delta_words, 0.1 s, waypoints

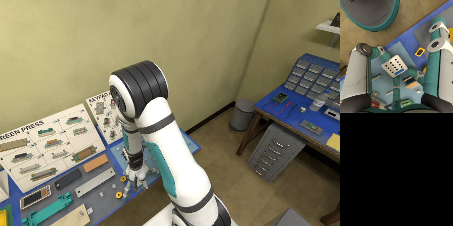R -157 840 384, -3 100 -2, -64 0 77, 50, tips 0 -34 135, 102 -34 138, 19 27 134, -19 26 133, -103 -34 137. Base. Camera 849, 0 69 73, 100 0 0

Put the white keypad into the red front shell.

R up 2 tipaway 0 open 1t500500500i500500500m501501502r499501501l501501500 B500500500
